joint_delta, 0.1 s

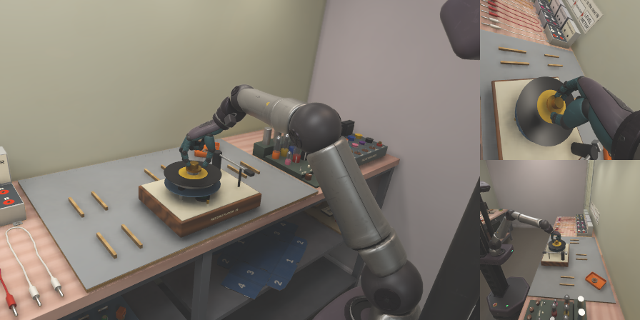R joints -19 38 -42 67 -119 -70 106, 664 49 178, 0 1 -100, 70 71 1, 35, tips 16 25 124, 25 73 126, 7 76 127, -10 40 66, -22 39 60. Torso joints 593. Base. Camera -114 644 637, 65 -64 -41, -66 -74 11

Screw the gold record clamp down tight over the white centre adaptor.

R530556505407512481537495t499499500i499496499m499491498r500500500l500501500 B500500499
